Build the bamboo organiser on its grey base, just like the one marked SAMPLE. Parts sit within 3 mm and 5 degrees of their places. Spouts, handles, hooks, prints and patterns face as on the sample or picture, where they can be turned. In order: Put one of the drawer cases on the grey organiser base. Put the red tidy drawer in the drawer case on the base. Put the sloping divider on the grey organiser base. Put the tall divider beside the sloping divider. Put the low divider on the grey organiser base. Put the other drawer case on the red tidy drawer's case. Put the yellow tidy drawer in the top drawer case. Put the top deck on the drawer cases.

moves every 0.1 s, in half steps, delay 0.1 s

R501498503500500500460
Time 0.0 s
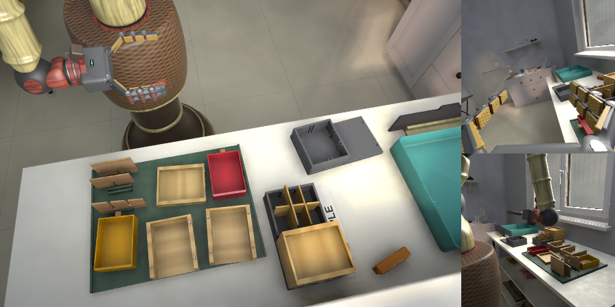C562 R456634381597507522519525405132e395528398

R503498499499504502460
R504500495498508505460
R510502487494518513500
R517506477491528520500
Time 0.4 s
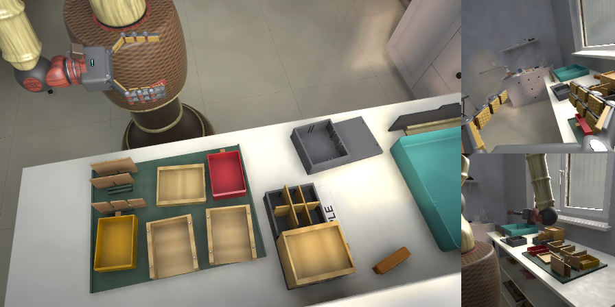C562 R458634379598513513510524403132e396526400

R523508468488538527500
R524510465491542531500
R525510463494544534500
R523512462495546535460
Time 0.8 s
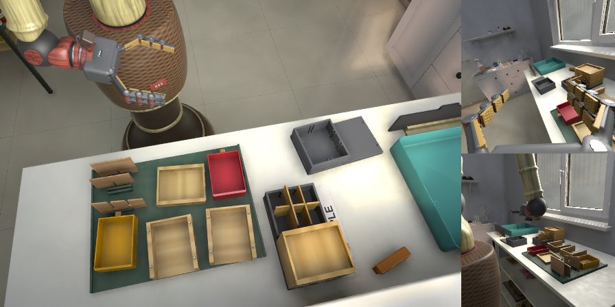C562 R462637372594531488482518403118e402517415

R523510462498546534460
R522512464503546534460e551462608
R521510461504548535460
R521510463507548534460
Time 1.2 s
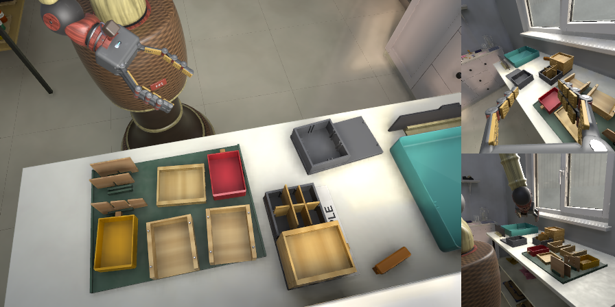C562 R466640364576552461449510414082e411509435

R521506461510550531460
R520508459512552527460
R517506470511542520460
R510504487509526510466
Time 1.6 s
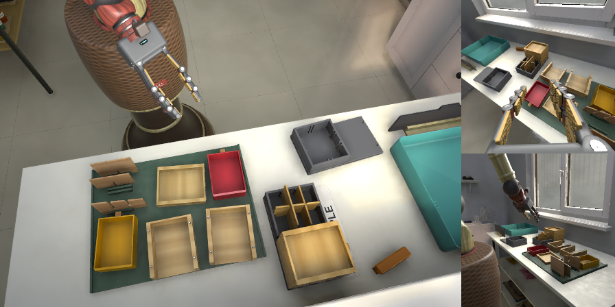C562 R471643356547568444422503438041e416507447

R503500493503514503500
R501498494501510503500
R501498494501508503500
R502498495501508503500
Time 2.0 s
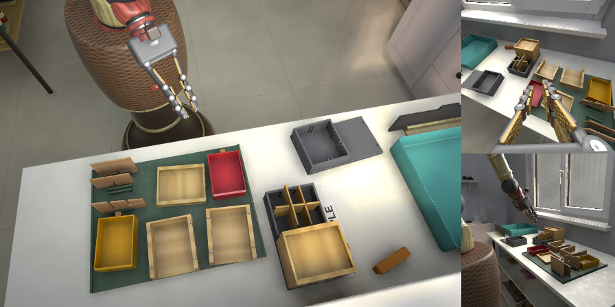C562 R472643355542570442417503444020e416508449

R502498495502508501500
R502498495502508501500
R499496493501508503500
R500498496501508503500
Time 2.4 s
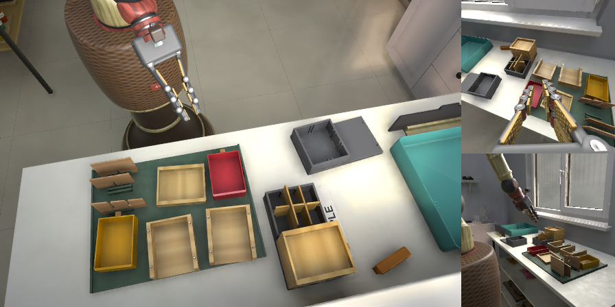C562 R473643353538571441415502448020e416510451

R501498498500508500500
R502498501502508501500
R501498498501508503500
R503500493501510503500
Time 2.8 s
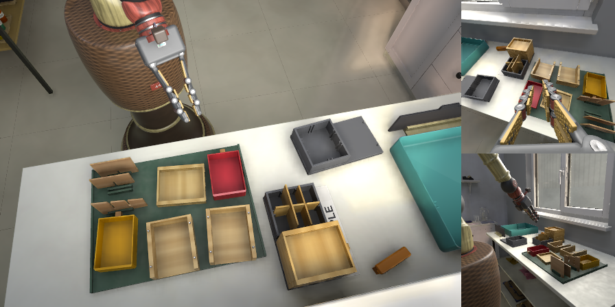C562 R473643353534572439412502453020e409526464

R505506489503514503500
R506508485504522502500
R508506482504528502500
R509506480504528502500
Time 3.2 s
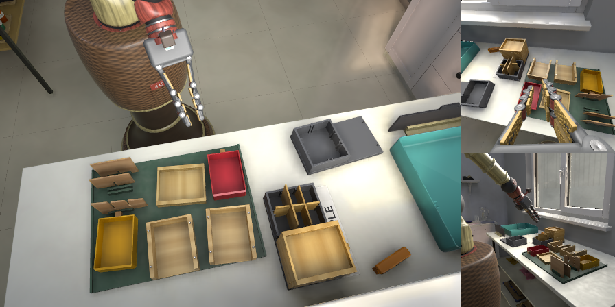C562 R475645350525573437407501465020e405545470

R513506475504532502500
R516510470504542502500
R520508465502552501500
R521508461500556500500
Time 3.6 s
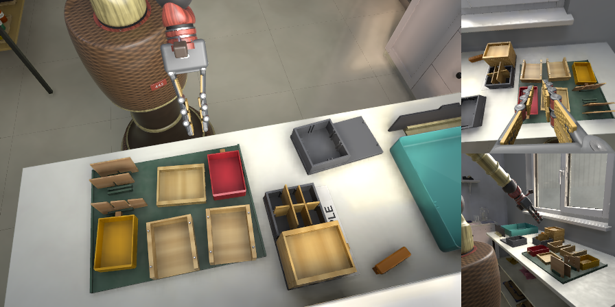C562 R478647343505575434400500492020e414544458

R522510459500556500500
R522512459500556500500
R523510462498556499500
R521510463498554499500
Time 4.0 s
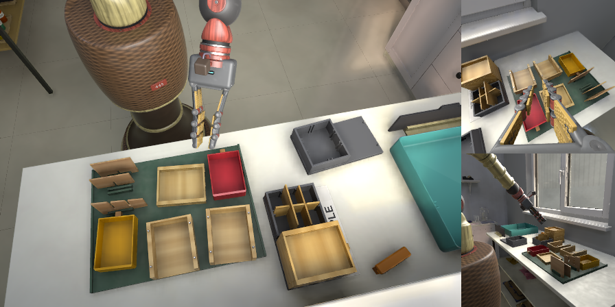C562 R484649334476575438406499535020e430549443

R521508463498552499500
R521510463500552500500
R521510463498550499500
R520510465498550499500
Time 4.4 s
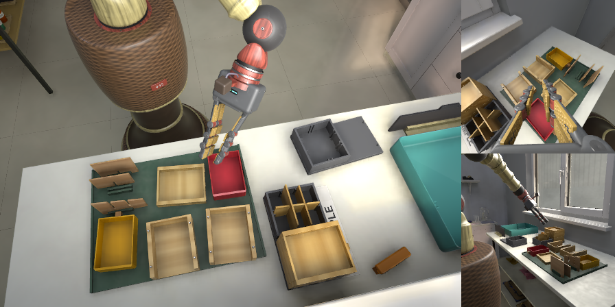C562 R489652328458575449422499563020e447556428

R517510466498550499500
R520508465500550500500e576548417
R520510465500548500500e571554418
R519508467498546499500
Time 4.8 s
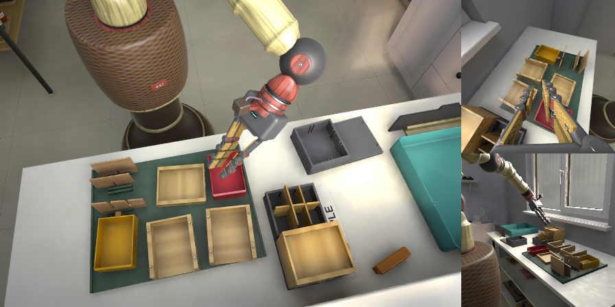C562 R494654320441574469453499588020e461565412

R516512470498544499500
R516506470498544499500
R516506470500542500500
R513506475500534500500
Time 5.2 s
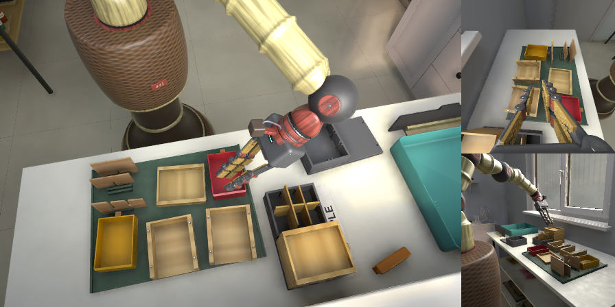C562 R497656314435574486478500598020e471578398

R509504484500524500500
R502498495498514499500
hold
Re511498485
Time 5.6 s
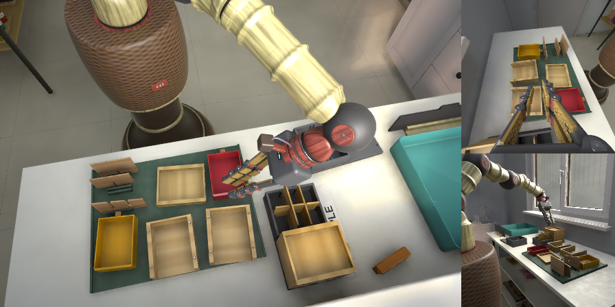C562 R499657312433574493490500600020e474584392

hold
hold
hold
Re509508489
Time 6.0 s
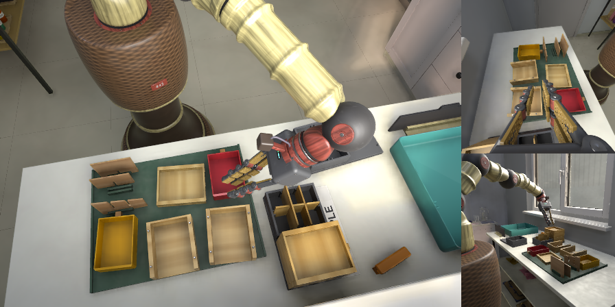C562 R499657312433574493490500599020e474583392

hold
hold
hold
R496502500
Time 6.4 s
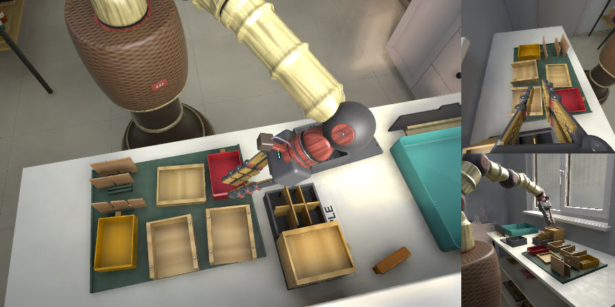C562 R499657312433574493490500599020e474582392

R496516500e507530490
R495532502e507542490
R497538503e507548490
R497528503e507542490
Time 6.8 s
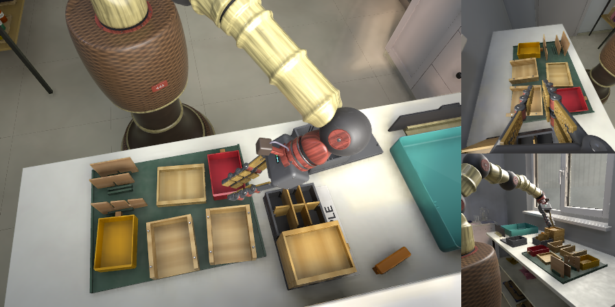C562 R499664312433574493490500599020e475587392

R497518501e506536492
R497516503e506534492
R497514503e507534490
R497516501e507536490
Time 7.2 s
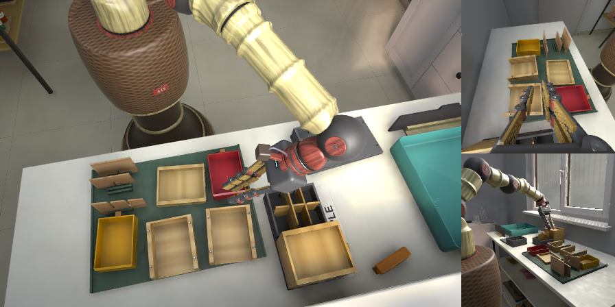C562 R499667312433574493490500599020e475591392

R496514500e506534492
R496514500e506534492
R495514502e506534492
R497516503e506536492
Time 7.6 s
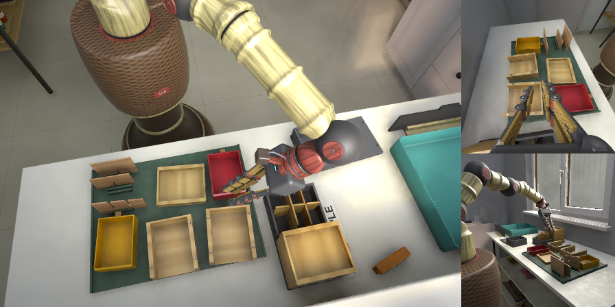C562 R499671312433574493490500599020e475595392

R497516503e506536492
R497518501e507536490
R497516501e507532490
R497510501e507526490
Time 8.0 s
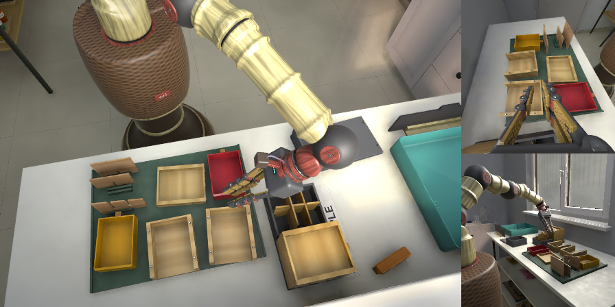C562 R499675312433574493490500599020e475599392

R497506501e506524492
R497506503e506526492
R495510502e506528492
R495508502e506526492
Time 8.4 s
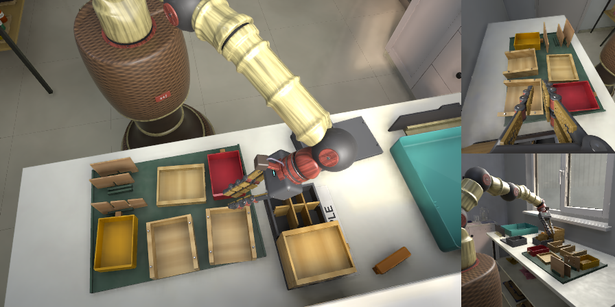C562 R499677312433574493490500599020e475601392

R497508501e507526490
R497506501e506524492
R497506501e506524492
R495504502e506522492
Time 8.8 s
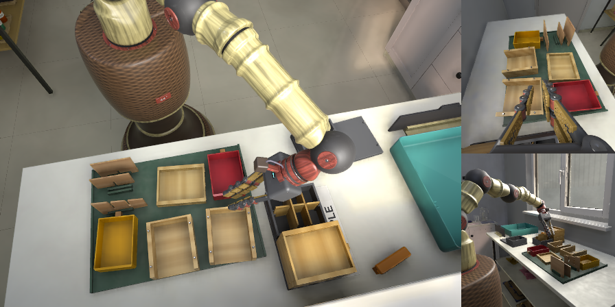C562 R499679312433574493490500599020e475603392

R497504503e506522492
R497504503e506522492
R497504501e507524490
R497506501e506524492
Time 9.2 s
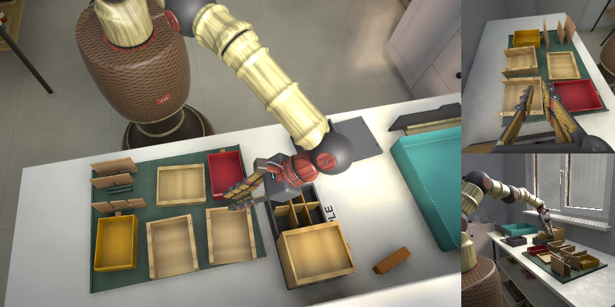C562 R499681312433574493490500599020e475605392

R497504501e506522492
R497502501e506520492
R495500502e506520492
R495500502e506520492
